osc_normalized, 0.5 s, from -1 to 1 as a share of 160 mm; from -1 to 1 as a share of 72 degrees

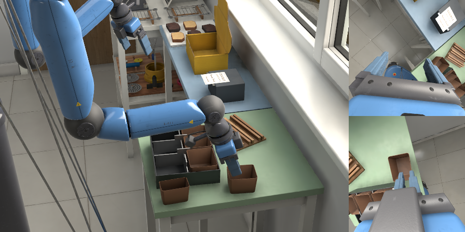R 493 -297 868, 33 -5 -94, -35 -93 -8, 16. L 439 291 1006, 34 7 -94, 42 -90 8, 94. Base. Camera -137 -1320 1816, 34 77 -54, 91 -42 -3

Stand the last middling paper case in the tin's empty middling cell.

[0.083, -0.100, -0.029, 0.000, 0.001, -0.004, 0.66, 0.000, 0.000, 0.000, 0.000, 0.000, 0.000, -1.00, 0.000, 0.000, 0.000]
